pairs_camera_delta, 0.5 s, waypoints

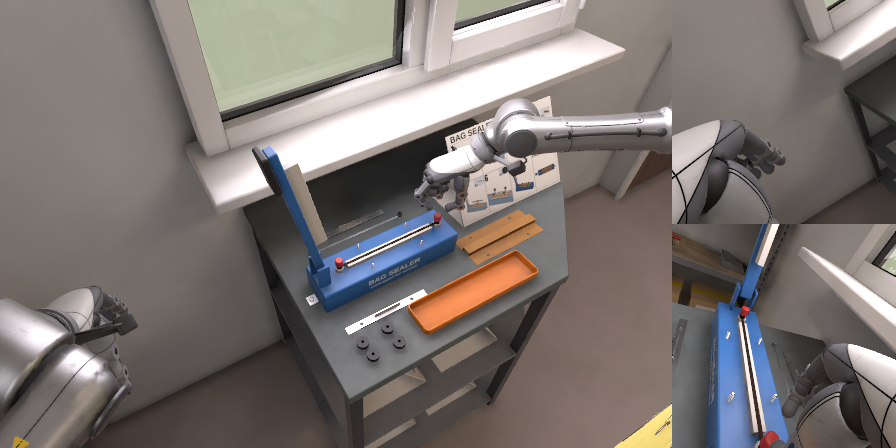R 219 -32 934, -3 75 66, -99 -9 6, 13, tips 16 30 122, 18 71 124, 7 47 80, -11 43 71. L -293 165 598, 13 64 76, 47 63 -62, 104, tips 9 10 133, 25 -112 135, 6 -113 135, -11 -113 131. Base. Camera 1506, -5 -68 -73

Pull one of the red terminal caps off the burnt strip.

R: position x=+1 y=+21 z=+22 rotation rx=-0.1 ry=-0.5 rz=+0.0 grip=+1 thumb thumb_x=+0 thumb_y=+0 thumb_z=+0 index index_x=+0 index_y=+0 index_z=+0 middle middle_x=+0 middle_y=+0 middle_z=+1 ring ring_x=+0 ring_y=+0 ring_z=+1 | L: position x=+0 y=+0 z=+0 middle middle_x=+0 middle_y=+0 middle_z=+0 | base forward=+0 left=+0 turn_left=+0.0
